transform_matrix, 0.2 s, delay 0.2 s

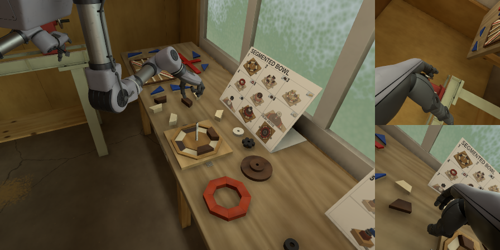R 376 -360 892, -1 0 -100, 64 -77 -1, 47, tips 15 16 125, 23 78 125, 5 78 125, -11 40 66, -27 38 59. L 399 338 1004, 37 52 -77, -87 -11 -48, 96, tips 15 12 123, 26 -105 124, 5 -106 125, -16 -106 122, -40 -102 103. Base. Camera -474 -651 1461, 72 26 -64, 34 -94 -1
right matrix: 0.768 0.641 -0.009 0.376 0.641 -0.768 0.000 -0.360 -0.006 -0.006 -1.000 0.892; gripper: 0.047; thumb: 0.015 0.016 0.125; index: 0.023 0.078 0.125; middle: 0.005 0.078 0.125; ring: -0.011 0.040 0.066; little: -0.027 0.038 0.059
left matrix: 0.333 -0.869 0.365 0.399 -0.849 -0.107 0.518 0.338 -0.411 -0.482 -0.773 1.004; gripper: 0.096; thumb: 0.015 0.012 0.123; index: 0.026 -0.105 0.124; middle: 0.005 -0.106 0.125; ring: -0.016 -0.106 0.122; little: -0.040 -0.102 0.103
base: 0.000 0.000 0.000

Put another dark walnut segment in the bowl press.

right matrix: 0.588 0.809 0.000 0.446 0.809 -0.588 0.000 -0.320 0.000 0.000 -1.000 0.864; middle: 0.005 0.077 0.125
left matrix: 0.332 -0.870 0.365 0.398 -0.850 -0.107 0.516 0.338 -0.410 -0.482 -0.775 1.004
